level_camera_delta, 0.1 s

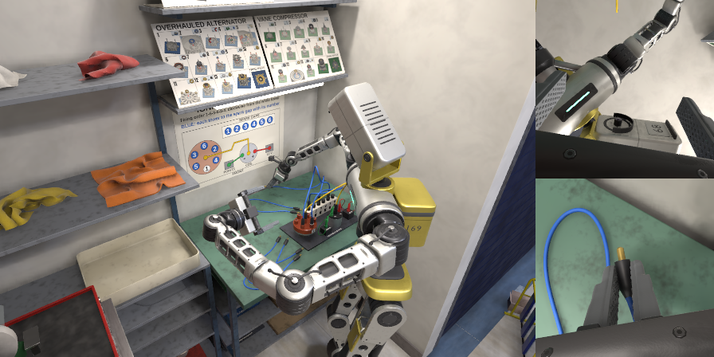R 5 955 1510, -54 83 11, 18 -1 98, 14. L -5 631 875, 72 13 68, -39 -74 55, 110. Base. Camera 1043, 0 52 86, 100 1 0

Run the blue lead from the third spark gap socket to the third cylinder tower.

R494450483501499490487 L500500500 B500500500
